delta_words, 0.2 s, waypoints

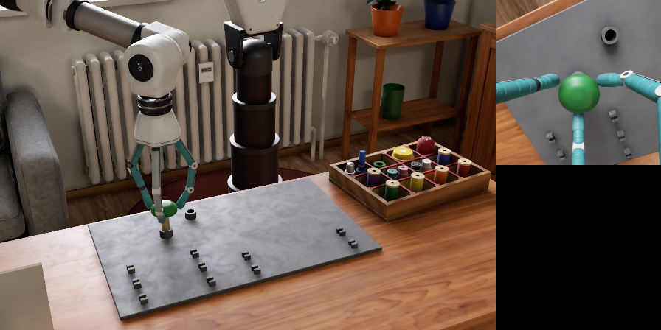R -165 623 1016, 0 100 0, 87 0 -50, 51, tips 0 -32 199, 28 16 199, -28 16 200. Base. Camera 1534, 0 46 89, 100 1 0

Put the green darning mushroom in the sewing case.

R right 0 tipaway 0 close 18t500505500i495498500m504497500 B500500500
